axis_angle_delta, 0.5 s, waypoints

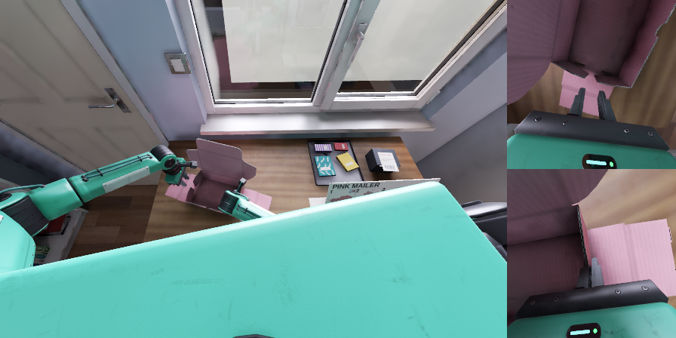R 435 -12 18, 36 -19 -91, -47 -88 0, 2. L 544 223 110, 2 -5 -100, -94 35 -3, 25. Base. Head -12 60. Camera 116 -12 865, 49 -11 -87, -21 -98 0

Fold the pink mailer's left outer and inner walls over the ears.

right position: -0.1 -0.3 -1.2; rotation: -0.86 0.21 0.47 0.3; gripper: 0.0
left position: 3.4 6.9 -1.6; rotation: -0.01 0.07 1.00 37.7; gripper: 0.0
base: 0.0 0.0 0.0
